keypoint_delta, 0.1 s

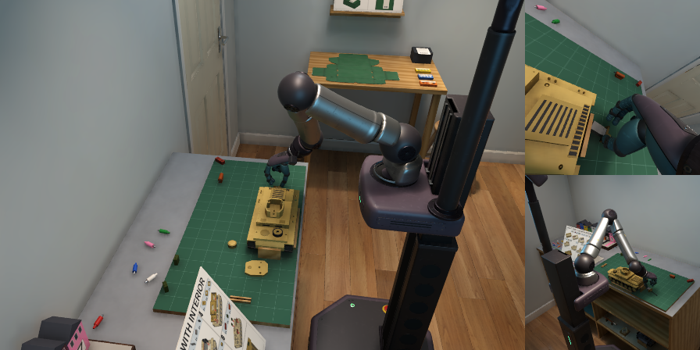R 56 945 1288, 0 100 0, -91 0 41, 26, tips 15 27 125, 24 67 126, 6 67 126, -10 40 66, -21 39 60. Base. Camera 1010, 0 58 82, 100 0 0

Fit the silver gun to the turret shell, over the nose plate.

R496513491504501499496501503t500500500i500500499m500500500r500500500l500500500 B500500500
